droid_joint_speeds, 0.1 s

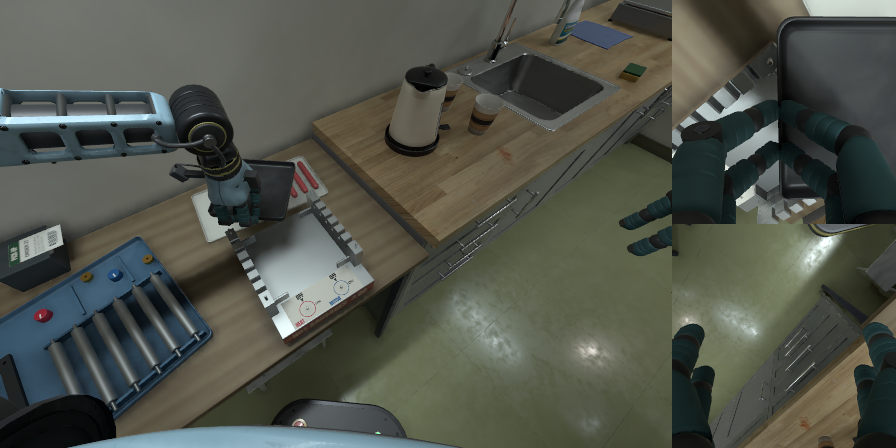R joints 108 93 -78 122 106 -115 -45, 327 -387 1071, 0 -1 -100, 21 98 0, 112, tips 19 -66 131, 19 66 131, -19 66 131, -19 -66 131. L joints 111 52 -119 113 -87 72 58, 459 209 900, 9 1 -100, 100 0 9, 0, tips 19 2 129, 19 -9 130, -19 -9 130, -19 3 129. Torso joints 657. Base. Camera 126 6 1347, 58 5 -81, 8 -100 0

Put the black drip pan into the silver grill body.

[0.00, 0.00, 0.00, 0.00, 0.00, 0.00, 0.00, 0.00, 0.000, 0.000, 0.000, 0.000, 0.000, 0.000, 0.000, 0.000, 0.000, 0.000, 0.000, 0.000, -0.05, -0.59, 0.11, 0.15, 0.14, -0.03, 1.65, 1.00, 0.000, 0.000, 0.000, 0.000, 0.000, 0.000, 0.000, 0.000, 0.000, 0.000, 0.000, 0.000, 0.000, 0.000, 0.000, 0.00]
